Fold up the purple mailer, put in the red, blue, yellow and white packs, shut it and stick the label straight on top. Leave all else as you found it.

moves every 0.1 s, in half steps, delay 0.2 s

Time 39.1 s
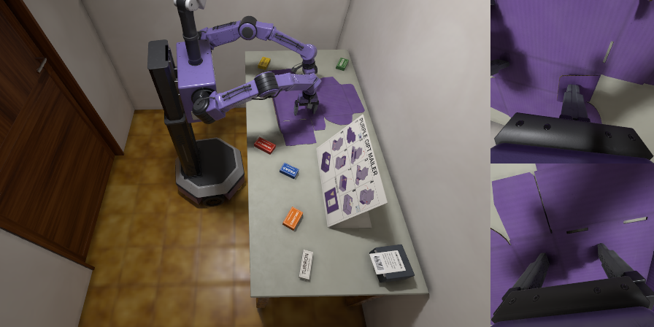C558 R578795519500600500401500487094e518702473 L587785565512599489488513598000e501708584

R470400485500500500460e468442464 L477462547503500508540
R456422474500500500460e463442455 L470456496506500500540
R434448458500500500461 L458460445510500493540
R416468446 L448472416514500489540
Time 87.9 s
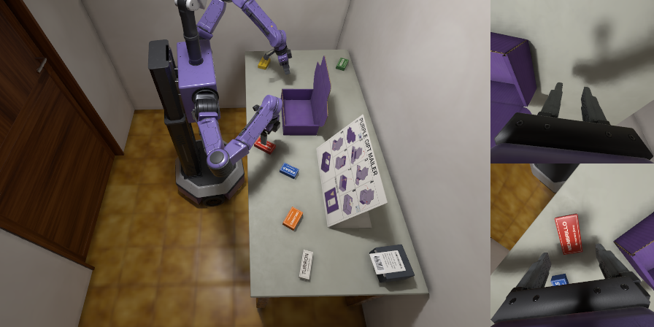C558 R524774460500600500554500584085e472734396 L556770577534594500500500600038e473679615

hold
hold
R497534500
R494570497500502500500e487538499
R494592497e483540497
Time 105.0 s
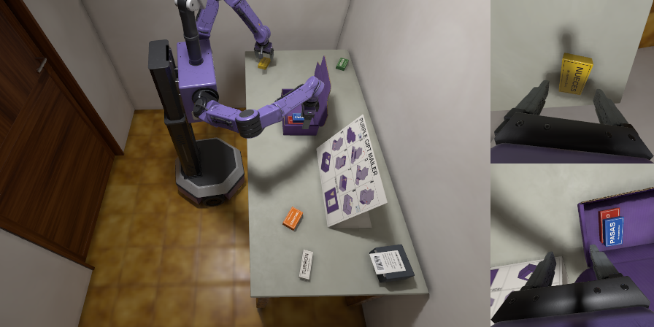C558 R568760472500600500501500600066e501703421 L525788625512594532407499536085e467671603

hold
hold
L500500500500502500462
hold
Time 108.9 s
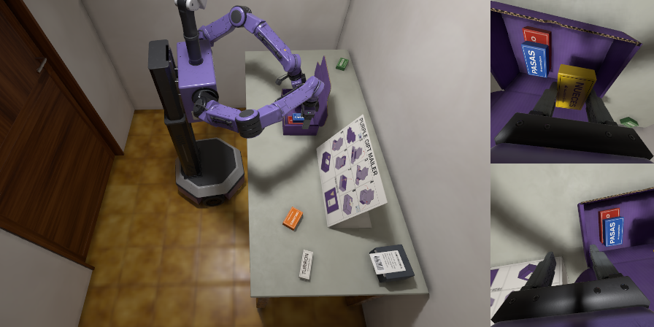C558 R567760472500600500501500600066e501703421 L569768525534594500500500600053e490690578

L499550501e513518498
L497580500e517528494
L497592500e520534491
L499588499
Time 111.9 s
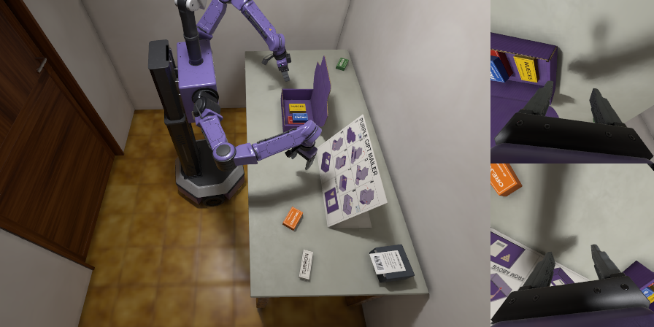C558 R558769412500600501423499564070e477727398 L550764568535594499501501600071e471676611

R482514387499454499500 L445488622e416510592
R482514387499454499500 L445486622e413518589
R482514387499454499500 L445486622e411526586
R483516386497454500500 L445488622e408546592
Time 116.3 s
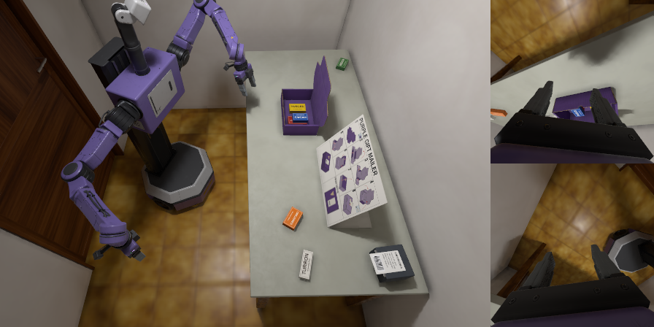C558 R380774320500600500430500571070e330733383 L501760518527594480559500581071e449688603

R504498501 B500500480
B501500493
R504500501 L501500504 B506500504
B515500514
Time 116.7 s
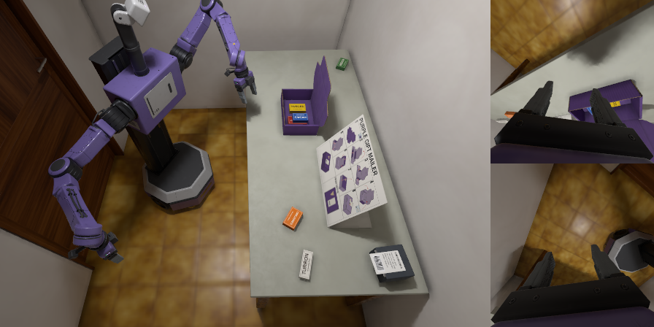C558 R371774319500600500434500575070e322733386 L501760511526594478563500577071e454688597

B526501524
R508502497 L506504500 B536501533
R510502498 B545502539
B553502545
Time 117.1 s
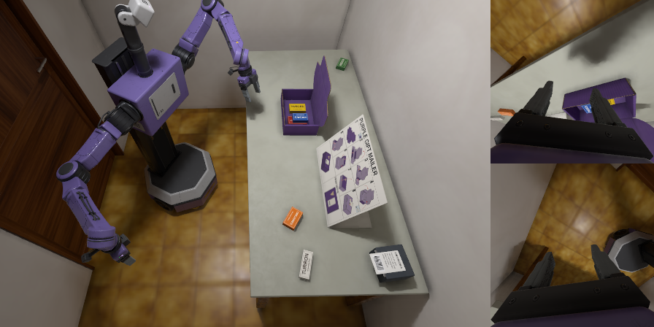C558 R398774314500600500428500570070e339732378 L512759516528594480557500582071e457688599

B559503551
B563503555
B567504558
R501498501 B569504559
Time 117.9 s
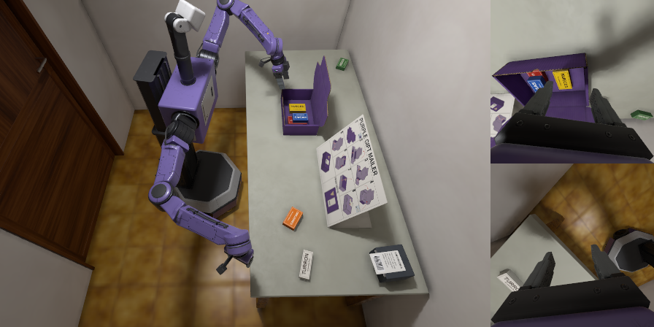C558 R507774316500600500410500544070e435732359 L553760544532594490529500596071e476688605

B551502544
L497498500 B543502537
B535501529
R494498500 B525501521
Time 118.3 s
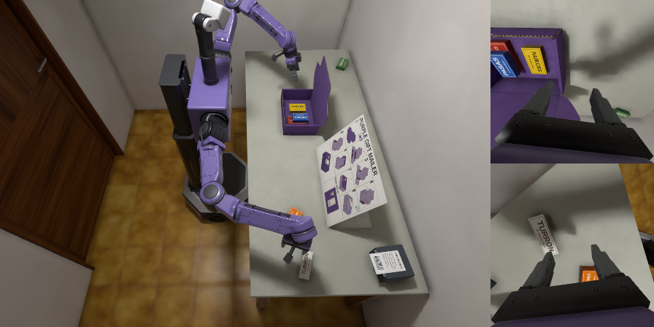C558 R553774327499600500405500531070e476732360 L568760559533594494516500599071e483688610

B514501512
R493498496 L497496497
hold
hold
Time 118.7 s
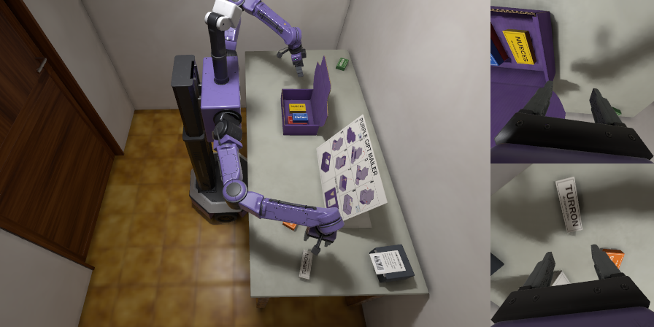C558 R566774331500600500404500528070e488732361 L572760564534594496512500599071e485688611

hold
R503500503
hold
hold
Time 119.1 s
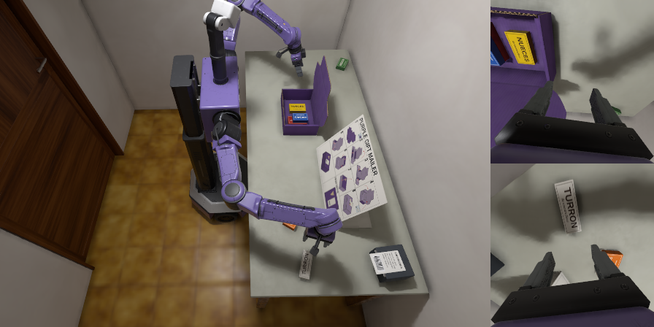C558 R566774331500600500404500527070e488732361 L572760564534594496512500599071e485688611

hold
hold
hold
R488500472500498500500 B500500500
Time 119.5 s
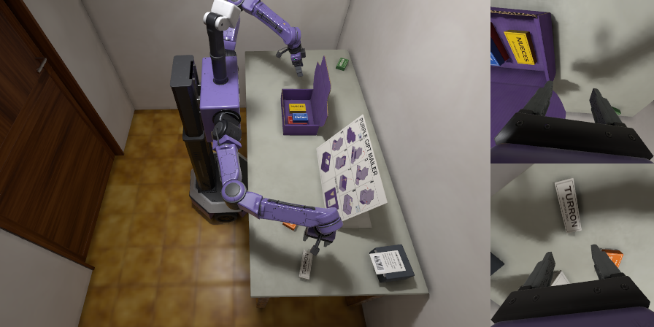C558 R566774332500600500404500527070e488732361 L572760564534594496511500599071e485688611

R475500442
R466500420500496500500
R466500420500496500500
R477498444
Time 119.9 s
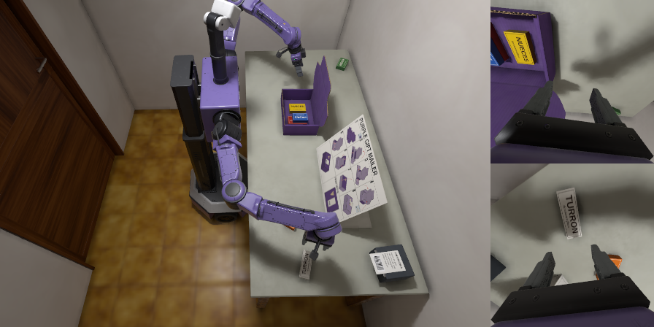C558 R562774324500600500403500526070e488732361 L572760564534594496511500599071e485688611

R487498470
hold
hold
hold
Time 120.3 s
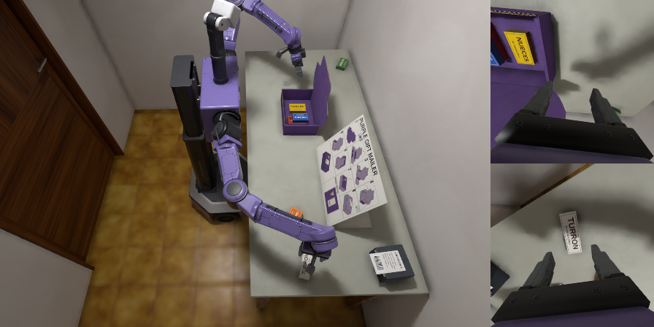C558 R559773317500600500403500525070e489731361 L572760564534594496511500599071e485688611

R496534487
R491568477
R490592473
R493592479
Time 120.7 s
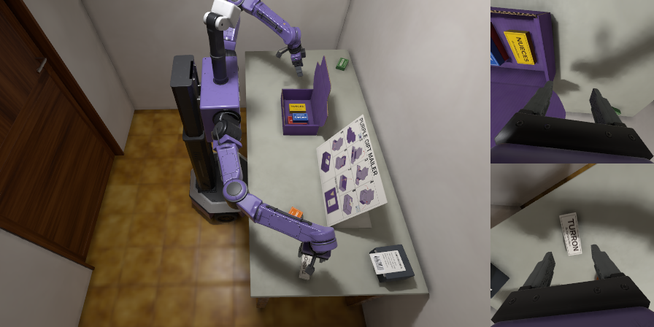C558 R559780315500600500403500525070e489732361 L572760564534594496511500599071e485688611

R496580487
R499562496
R500538500
R500518500
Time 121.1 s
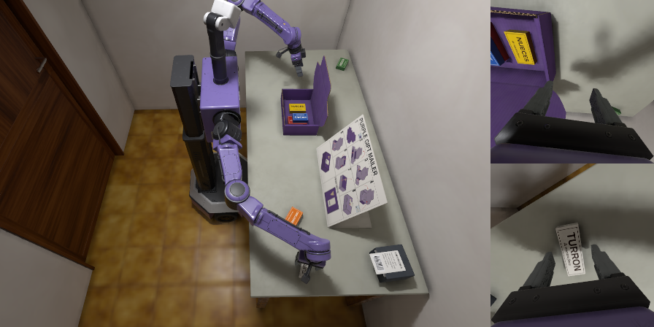C558 R558792313499600500403499525070e490733361 L572760564534594496512500599071e485688611

hold
R499502501500502500462
R499500501
hold
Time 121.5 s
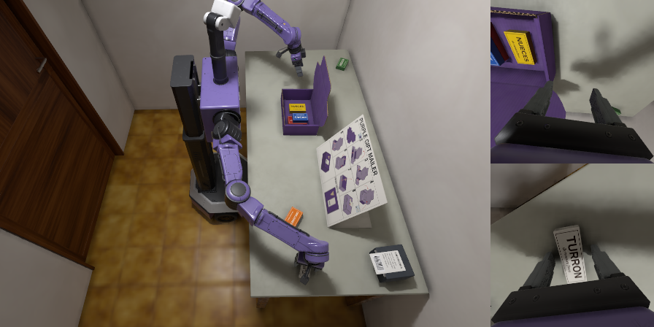C558 R558795313500600500403500525061e490733361 L572760564534594496511500599071e485688611

hold
hold
hold
R500498500500500500490
hold
R501496501
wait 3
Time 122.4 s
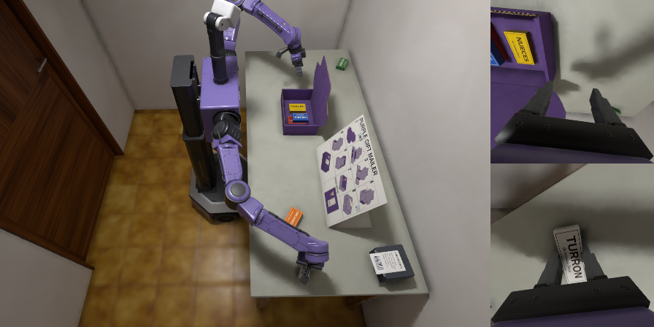C558 R558795313500600500403500526039e490733361 L572760564534594496511500599071e485688611

hold
hold
R500466500 L502500538e489544534
R500434503 L504500571e480582561
R502410516 L504502571e481580557
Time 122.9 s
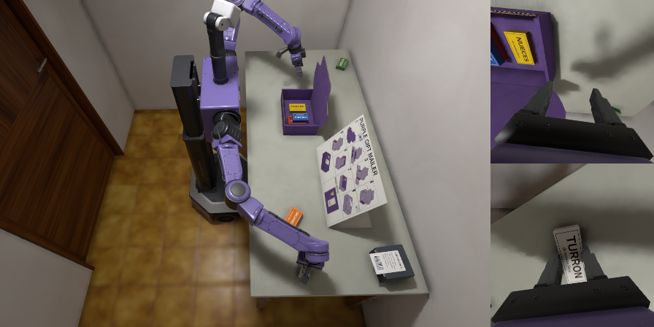C558 R558794313500600500403500526039e490733361 L572760565534594496512500599071e485689612

R505406532499502499500 L499502544
R509418551500506500500
R512436568500510500500
R518452590501512501500
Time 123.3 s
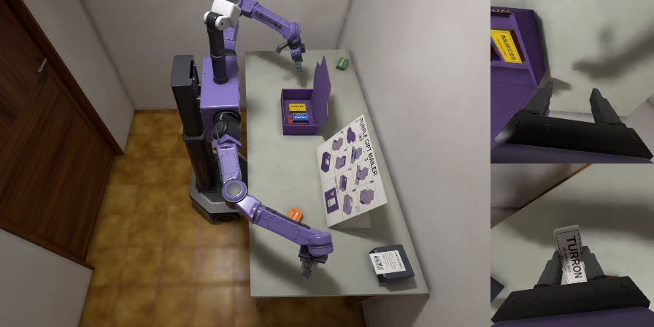C558 R559778317501600499404501527039e487733361 L572760574534594495512501599071e482700619

R521462613501514501500
R523470626501516501500
R524476630501518501500
R524482630501518501500
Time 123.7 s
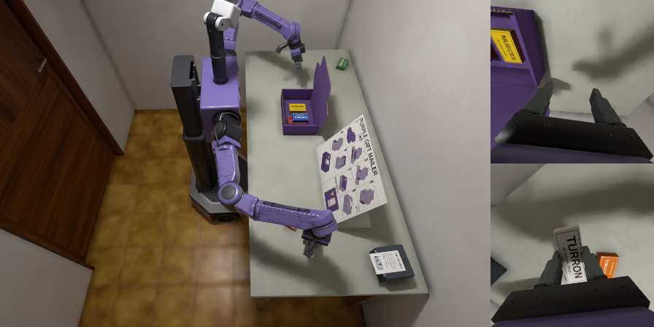C558 R562771334500600499406501534039e484736361 L572760574534594496512500599071e482699619

R526482631503518500500
R526480634503518500500
R526480634503518500500
R524480633501516501500
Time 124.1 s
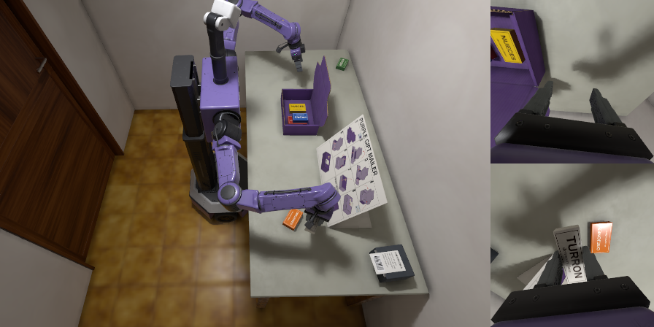C558 R567768356501600499410501544039e485735361 L572760574534594496511500599071e482699619

R524482633501516501500
R524482633501516501500
R524482633501518501500
R522482633503520500500
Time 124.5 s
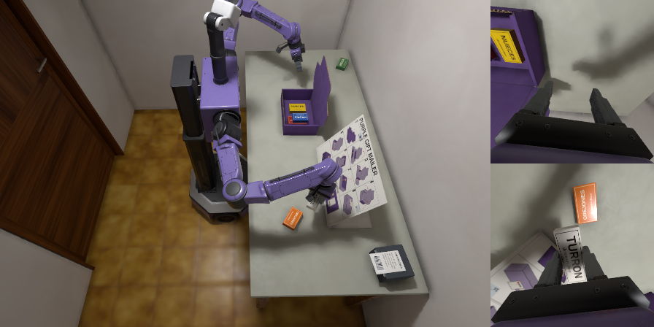C558 R571764378500600499415500553039e491729362 L572760574534594496511500599071e482699619

R517484634501520499500
R509488631501524499500
R499492633501526499500e550458526 L500500500
R489498632503530500500e544460526
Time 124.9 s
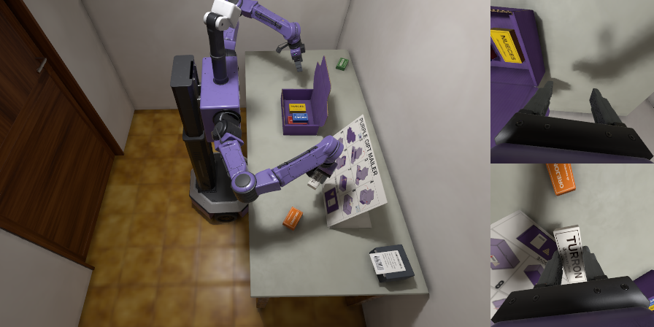C558 R574761403500600499423501564039e500720365 L572760574534594496511500599071e482699619

R479502633503534500500e544462529
R472506632501538501500e544458532
R468508631501540501500e546458536
R468510631501538501500
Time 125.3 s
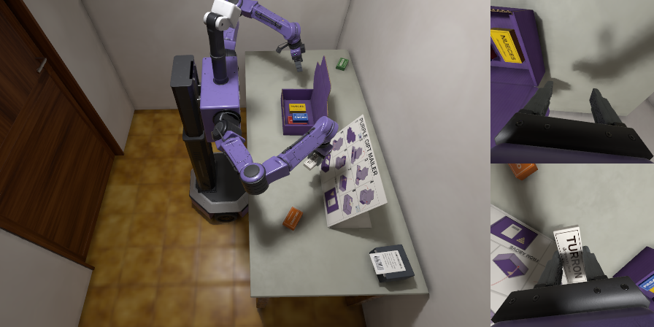C558 R571762426500600499438501578039e507713370 L572760574534594496511500599071e482699619

R471510630503536500500
R476510633503534500500
R482510633503532500500e560448576
R489510635501528501500e565454588
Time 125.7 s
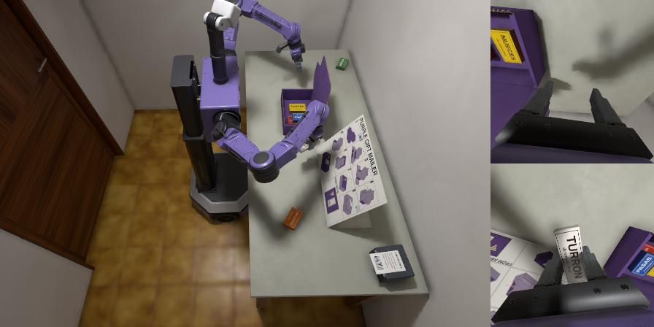C558 R567763448500600499456501590039e516704379 L572760574534594496511500599071e482699619

R495510634501526501500e565460597
R499508636503524500500e559464605
R502508636501522499500e555468610
R503508637501522499500e550476615
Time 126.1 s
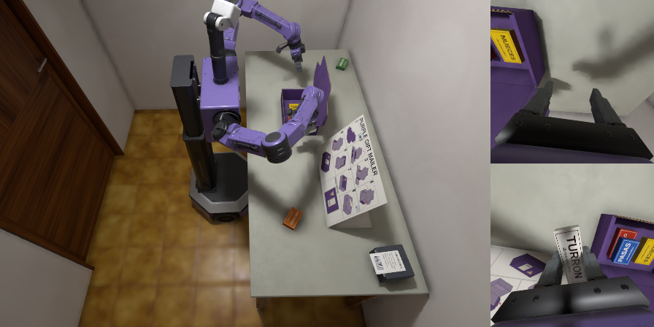C558 R566765470500600499470501595039e527697395 L572760574534594496511500599071e482699619

R503508637503522500500e543482620
R503510637503522500500e535490621
R505510636503522500500e528494623
R503510634501522499500e523502626
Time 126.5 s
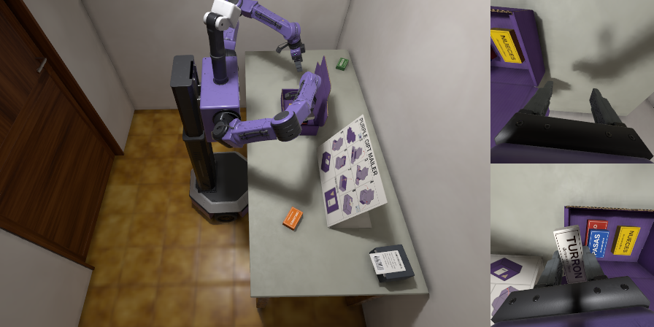C558 R567766491500600499481501598039e535693415 L572760574534594496511500599071e482699619

R503510634501522499500e514508629
R503508637501522499500e506516629
R502508630503520500500e500522623
R501506593503514500500e497518586
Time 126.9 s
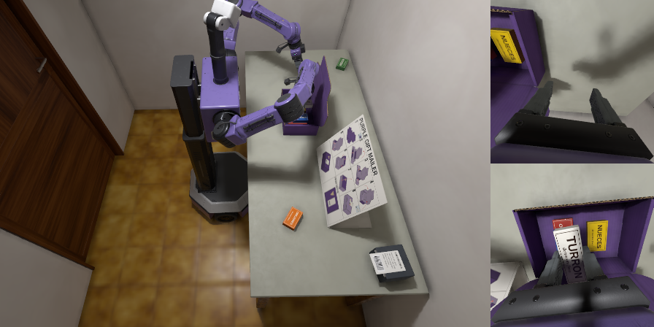C558 R568767513500600499494501600039e538694438 L572760574534594496511500599071e482699619

Re498510542
hold
hold
R500500500501500499500
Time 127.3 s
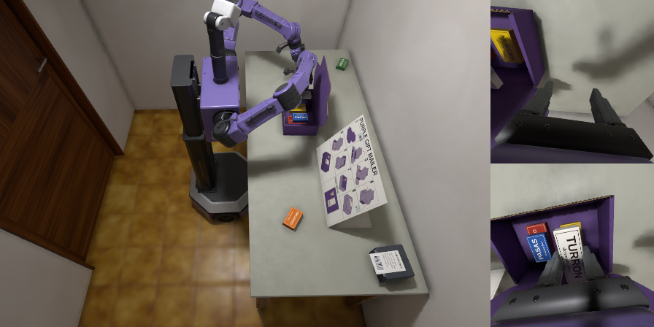C558 R568768525500600500500500600039e538696448 L572760574534594496511500599071e482699619

hold
hold
hold
hold
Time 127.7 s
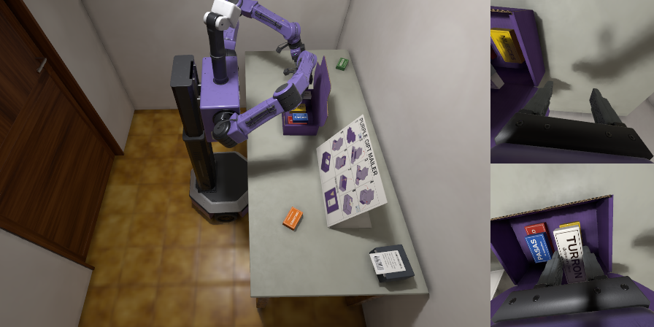C558 R568768525500600500500500600039e538696448 L572760574534594496512500599071e482699619

hold
R500500500
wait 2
R501538499
R504572499
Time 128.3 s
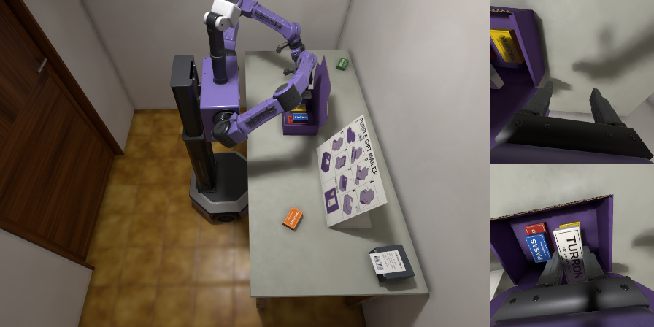C558 R568768525500600500500500600039e538696448 L572760574534594496512500599071e482699619

R504592499e521542510
R503586500
R500570500500500500500
R499552499
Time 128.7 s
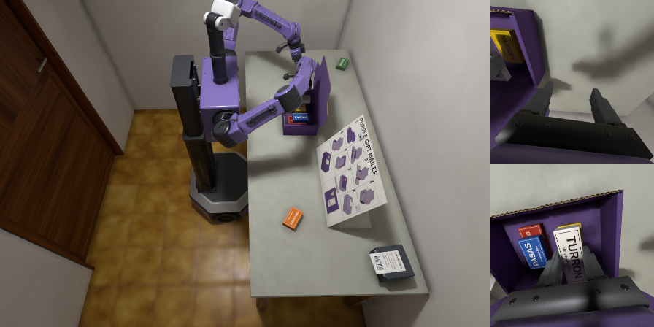C558 R569779525500600500500500600039e541702450 L572760574534594496512500599071e482699619

R499530499
R500514500500500500517
L500500500
R500500500
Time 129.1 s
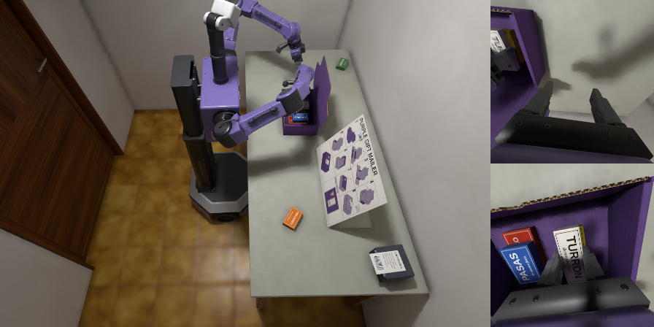C558 R569788525500600500500500600039e542704451 L572760574534594496512500599071e482699619

hold
hold
hold
R497456497 L519496512486506506482e510530513
R494414494504500499497 L537494525472512512500e524548518
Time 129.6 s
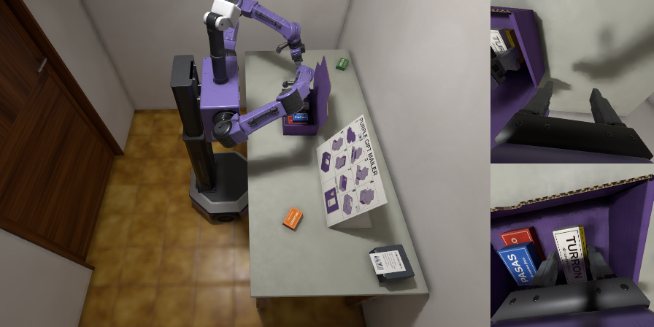C558 R569788525500600500500500600056e542704451 L572760574534594496512500599071e482699619

R483388483510496498500 L554492530462516516500e540542511
R471392469517494497500 L561488526459516519500e552518495
R463408447523490497500 L565484513459516519500
R464424428528490497500e483468363 L568480499458518518500
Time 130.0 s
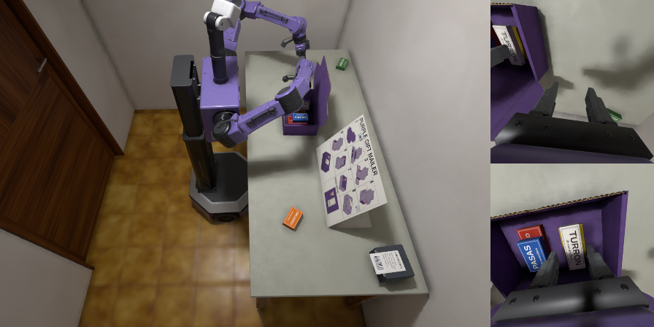C558 R566773523501600505499495600053e539696443 L580759578524594476518520596053e488705621

R473440413528488497500e481488350 L565478485459518516500
R486456400527490498500e478508345 L560476475458518515500
R504470390523490500500e471522352 L553476465456516516500
R521480381518492501500e469536360 L543476458459516516500
